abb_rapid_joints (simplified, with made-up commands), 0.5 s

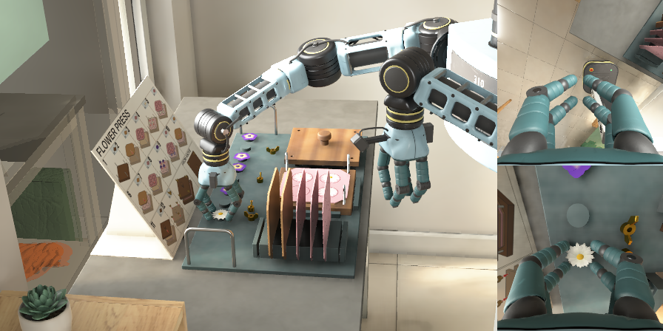R joints 79 31 -96 53 -91 75 48, 600 -261 28, 0 0 -100, -90 43 0, 28, tips 18 -22 131, 19 22 131, -19 23 131, -19 -23 131. L joints 115 66 -87 115 -69 108 -37, 392 261 316, 0 0 -100, 0 -100 0, 8, tips 19 12 131, 19 -12 131, -19 -12 131, -19 12 131. Torso joints 687. Base. Camera 931 1372 1028, -21 -86 -47, -96 27 -5
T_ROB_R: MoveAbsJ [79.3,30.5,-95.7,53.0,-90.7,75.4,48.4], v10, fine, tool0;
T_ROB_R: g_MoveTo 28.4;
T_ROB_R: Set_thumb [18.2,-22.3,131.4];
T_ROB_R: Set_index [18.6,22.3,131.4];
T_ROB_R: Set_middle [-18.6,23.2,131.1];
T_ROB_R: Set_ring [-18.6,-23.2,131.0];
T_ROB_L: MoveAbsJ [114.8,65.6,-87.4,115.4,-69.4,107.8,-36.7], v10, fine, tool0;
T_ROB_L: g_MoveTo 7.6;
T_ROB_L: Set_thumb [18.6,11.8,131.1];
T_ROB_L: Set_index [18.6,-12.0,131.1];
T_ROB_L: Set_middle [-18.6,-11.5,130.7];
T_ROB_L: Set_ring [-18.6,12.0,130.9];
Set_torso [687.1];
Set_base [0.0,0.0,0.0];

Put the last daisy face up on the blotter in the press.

T_ROB_R: g_MoveTo 10.6;
T_ROB_R: Set_thumb [18.3,-18.4,130.5];
T_ROB_R: Set_index [18.6,17.6,130.6];
T_ROB_R: Set_middle [-18.6,18.8,130.3];
T_ROB_R: Set_ring [-18.6,-19.6,130.2];
T_ROB_L: Set_thumb [18.6,11.7,131.1];
T_ROB_L: Set_index [18.6,-12.4,131.2];
T_ROB_L: Set_middle [-18.6,-11.6,131.2];
T_ROB_L: Set_ring [-18.6,11.6,131.2];
